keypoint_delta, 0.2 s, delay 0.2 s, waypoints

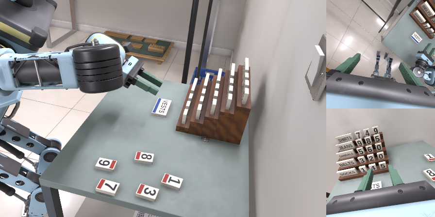R 16 464 776, 90 38 -23, -24 -1 -97, 43. L -115 210 1113, 0 100 0, 21 0 -98, 110. Base. Camera 594, 5 58 82, 100 -8 0

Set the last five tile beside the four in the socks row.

done
